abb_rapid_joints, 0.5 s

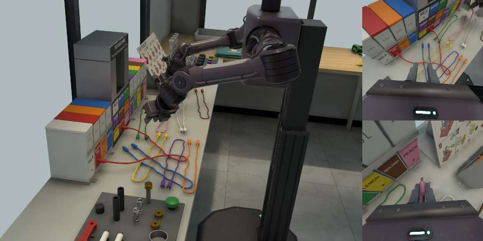R joints 25 59 -43 98 -51 -58 132, 526 -395 862, 44 -37 -82, -64 -77 1, 14. L joints 36 101 -55 123 -31 15 69, 443 300 1015, 44 -51 -74, -76 -64 -1, 24. Torso joints 784. Base. Camera 200 1526 1620, 10 -89 -44, -99 -13 5
T_ROB_R: MoveAbsJ [25.4,59.4,-42.7,98.0,-51.2,-57.9,131.7], vmax, fine, tool0;
T_ROB_R: g_MoveTo 14.3;
T_ROB_L: MoveAbsJ [36.5,101.2,-54.8,122.8,-30.9,15.1,69.0], vmax, fine, tool0;
T_ROB_L: g_MoveTo 24.3;
Set_torso [784.2];
Set_base [0.0,0.0,0.0];

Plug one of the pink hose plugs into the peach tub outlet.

T_ROB_R: MoveAbsJ [22.0,73.6,-47.4,98.8,-32.5,-34.3,106.7], vmax, fine, tool0;
T_ROB_R: g_MoveTo 0.0;
T_ROB_L: MoveAbsJ [36.5,101.1,-54.7,122.8,-31.0,15.1,69.0], vmax, fine, tool0;
Set_base [0.1,0.0,0.0];
